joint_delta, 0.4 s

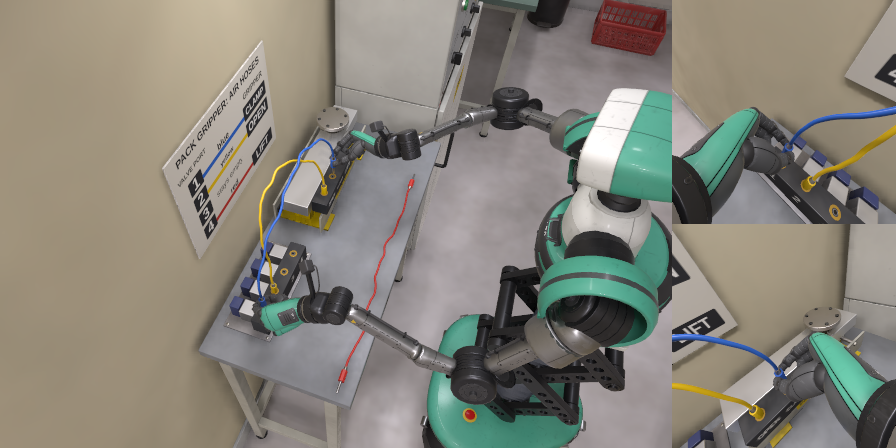R joints 71 42 -71 100 18 -69 136, 661 -136 189, 64 46 -61, 58 -82 -1, 3, tips 15 34 124, 16 58 126, 7 45 63, -10 43 55, -22 42 51. L joints 31 17 -2 89 7 -58 76, 684 296 124, 62 -45 -64, -58 -82 2, 2, tips 15 -36 125, 16 -61 126, 7 -45 63, -10 -43 56, -22 -42 51. Torso joints 290. Base. Camera 324 770 1188, 21 -56 -80, -94 -34 -1

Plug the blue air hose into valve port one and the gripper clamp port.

R493494499492488509510497t502512496i502487496r500500500l501500500 L503496497490496507502498t501487496i502513496m500500501r500500500l501501501 B500500500
